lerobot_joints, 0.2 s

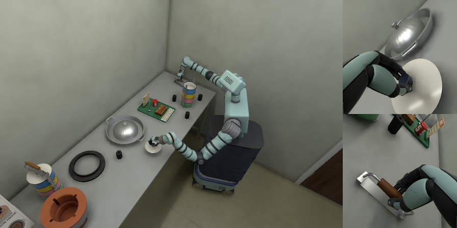R joints 54 66 -6 50 123 -116 -34, 559 -526 63, -8 -11 -99, 52 84 -14, 17, tips 13 23 105, 18 52 106, 4 53 106. L joints 42 30 17 101 65 -105 27, 616 342 74, 17 -2 -99, -97 16 -17, 20, tips 13 -23 105, 18 -56 106, 3 -55 105. Torso joints 151. Base. Camera 418 1213 1312, 8 -70 -71, -98 -19 8
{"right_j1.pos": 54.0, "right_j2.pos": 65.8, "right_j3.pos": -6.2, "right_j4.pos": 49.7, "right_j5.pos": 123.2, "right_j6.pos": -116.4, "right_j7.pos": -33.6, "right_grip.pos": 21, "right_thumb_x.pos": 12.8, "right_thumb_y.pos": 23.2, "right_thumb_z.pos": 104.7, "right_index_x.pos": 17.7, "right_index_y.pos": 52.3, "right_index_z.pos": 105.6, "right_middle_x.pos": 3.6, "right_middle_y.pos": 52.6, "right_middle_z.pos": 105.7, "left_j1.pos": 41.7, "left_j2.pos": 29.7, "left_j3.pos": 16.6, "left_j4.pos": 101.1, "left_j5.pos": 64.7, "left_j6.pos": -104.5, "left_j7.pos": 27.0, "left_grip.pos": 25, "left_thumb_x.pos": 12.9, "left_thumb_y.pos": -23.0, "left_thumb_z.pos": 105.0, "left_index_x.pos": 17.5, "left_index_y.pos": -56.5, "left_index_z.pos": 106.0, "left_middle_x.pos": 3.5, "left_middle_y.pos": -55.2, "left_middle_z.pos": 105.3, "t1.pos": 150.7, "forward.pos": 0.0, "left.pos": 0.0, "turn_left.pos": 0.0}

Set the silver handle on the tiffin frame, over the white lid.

{"right_j1.pos": 53.9, "right_j2.pos": 65.9, "right_j3.pos": -6.2, "right_j4.pos": 49.9, "right_j5.pos": 123.3, "right_j6.pos": -116.4, "right_j7.pos": -33.5, "right_grip.pos": 1, "right_thumb_x.pos": 13.8, "right_thumb_y.pos": 37.7, "right_thumb_z.pos": 99.8, "right_index_x.pos": 16.9, "right_index_y.pos": 44.4, "right_index_z.pos": 102.7, "right_middle_x.pos": 3.6, "right_middle_y.pos": 48.9, "right_middle_z.pos": 104.1, "left_j1.pos": 41.7, "left_j2.pos": 29.7, "left_j3.pos": 16.6, "left_j4.pos": 101.2, "left_j5.pos": 64.8, "left_j6.pos": -104.6, "left_j7.pos": 27.1, "left_grip.pos": 7, "left_thumb_x.pos": 14.3, "left_thumb_y.pos": -38.9, "left_thumb_z.pos": 100.1, "left_index_x.pos": 17.2, "left_index_y.pos": -45.3, "left_index_z.pos": 102.7, "left_middle_x.pos": 3.8, "left_middle_y.pos": -51.2, "left_middle_z.pos": 104.0, "t1.pos": 150.7, "forward.pos": 0.2, "left.pos": -0.3, "turn_left.pos": 0.0}
